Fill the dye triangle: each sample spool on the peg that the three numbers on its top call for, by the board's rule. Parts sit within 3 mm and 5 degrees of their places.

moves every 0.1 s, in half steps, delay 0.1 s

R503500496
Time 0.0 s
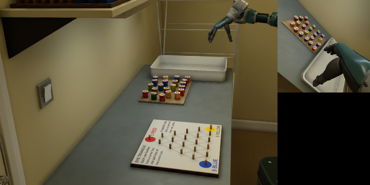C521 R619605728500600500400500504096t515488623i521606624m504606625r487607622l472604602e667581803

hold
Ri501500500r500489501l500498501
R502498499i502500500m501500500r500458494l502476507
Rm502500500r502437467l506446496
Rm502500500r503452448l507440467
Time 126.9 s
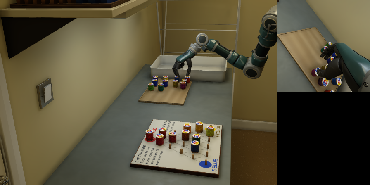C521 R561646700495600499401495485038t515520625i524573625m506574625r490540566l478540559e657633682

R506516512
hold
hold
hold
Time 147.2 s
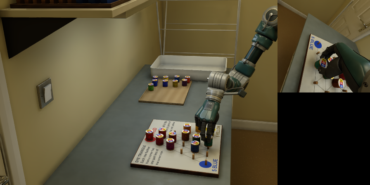C521 R566654532497600496445495416025t515527624i523567625m506568625r490542556l478542551e616632624

R502518499
R504512498
hold
hold
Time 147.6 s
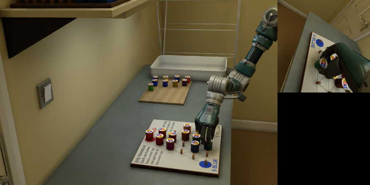C521 R566658532497600496445495416024t515527624i523566625m506568625r490542556l478542551e617633625

hold
Rt500506498i500497499m500496498
R503498501500502500500t500501500i500499500m500499500
Rt500499500i500501500m500501500
R503496501500504500500t500499500i500502500m500502500
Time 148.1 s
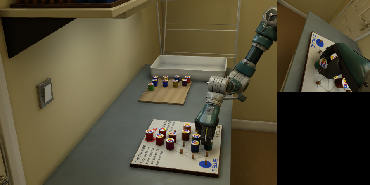C521 R566658532497600496445495417026t514526624i524566625m506568625r490542556l478542551e617633625

R503480501t500499500i500503500m500503500
R502460504t500498500i500503500m500503500
R495438525498506501500t500495500i500505500m500504500r500500503l501498502
R486430552500514500500r500499504l500499503
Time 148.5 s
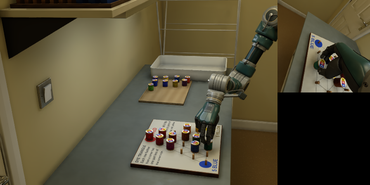C521 R566654532497600496444495418031t514524624i524570625m506571626r490542556l478542551e617633624

R479434581500520500500t501497500r500498507l501498505
R474442594500520500500l500500504
R473450604500520500500r500500503l500500502
R471452605502520499500r500500502l500500502
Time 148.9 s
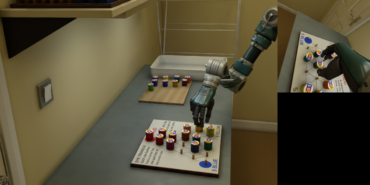C521 R562642546496600495435494425038t515520624i524574625m506574625r490540563l478540556e614632631

R472456607503520501500r500500502
R471458605503518501500
R472462607500518500500r500500502l501500501
R470462608500520500500r500500501
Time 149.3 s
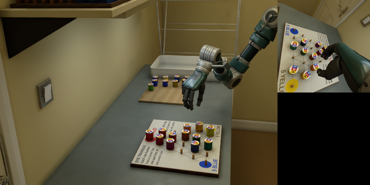C521 R555633567496600496425494434038t515520624i524574625m506574625r490540565l478540558e612631644

R471466610500520500500
R471470610502520499500l500499501
R471476610502520499500
R470480612502520499500
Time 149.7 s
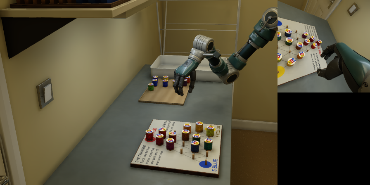C521 R549626589495600497417494445038t515520624i524574625m506574625r490540566l479539559e612629656

R468486613500518500500
R468490613500518500500
R468494613501520502500
R471500614503520501500
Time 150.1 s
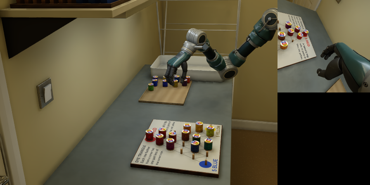C521 R542623612496600497410495456038t515520624i524574625m506574625r490540566l478539560e614627667

R471506614503520501500
R470512612500520500500
R469516610500520500500
R469522610500520500500
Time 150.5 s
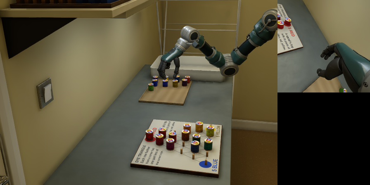C521 R535624635495600498405495469038t515520624i524574625m506574625r490540566l478539560e619626674

R471526610501520502500
R471530610503520501500
R473532609503520501500
R472536607501520502500
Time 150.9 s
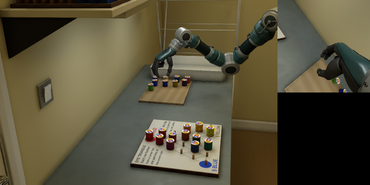C521 R528630657495600499402495482038t515520624i524574625m506574625r490540566l478539560e622625679

R472540607501520502500
R471542605500518500500
R473542604502518499500
R474544601501520502500
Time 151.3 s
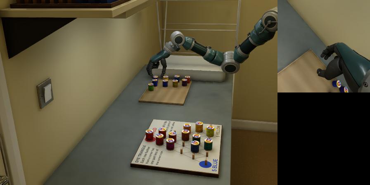C521 R522638678495600499400495495038t515520624i524574625m506574625r490540566l478539560e623624682

R475544592501520502500
R480542578501520502500
R486534555503516501500
R492526533503512501500
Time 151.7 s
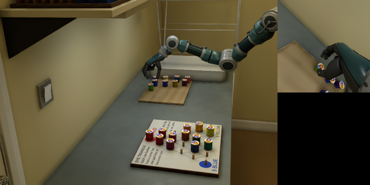C521 R516647697495600500401495509038t515520624i524574625m506574625r490540566l478539560e621621683

R497512513
hold
hold
hold
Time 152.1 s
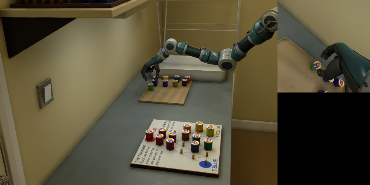C521 R515650702495600501401495514038t515520624i524574625m506574625r490540566l478539560e620621683

hold
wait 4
R504514498
R504530498
R504542498
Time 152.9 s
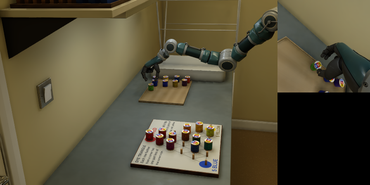C521 R515652702495600501401494514038t515520624i524574625m506574625r490540566l478539560e620621683

R504536498
R504528498
R502516499
R502508499
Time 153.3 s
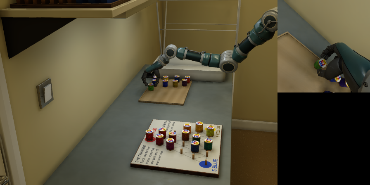C521 R515659701495600501401495514038t515520624i524574625m506574625r490540566l478539560e621623681

hold
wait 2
Rt500505500i500494500m500494500
Rt500511500i500489500m500488500
R503498501500498500500t500503500i500497500m500497500
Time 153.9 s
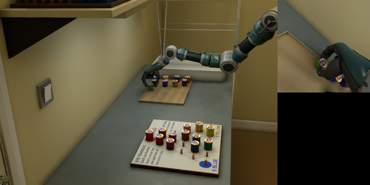C521 R515660701495600501401495514036t515521624i524572625m506572626r490540566l478539560e621623681

Rt500505499i500498499m500498499r500500499l501500499
R503498501500498500500t501511497i499497498m500497497r500500497l501500497
R504494498498498501500t501514496i499494498m500494497
R504478498t501512497m500494498r500500497l501501497
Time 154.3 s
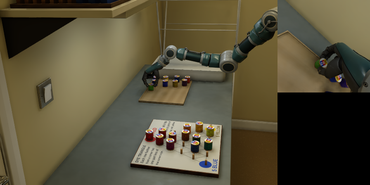C521 R515660702495600501401495513025t515527624i524567625m506568625r490540565l479539558e621623681

R504456498500498500500i499494499m500493498r500500497l501501497
R503428494500492500500
R507412483500486500500t500512497r500500497l500500498
R517422451500482500500l500500498
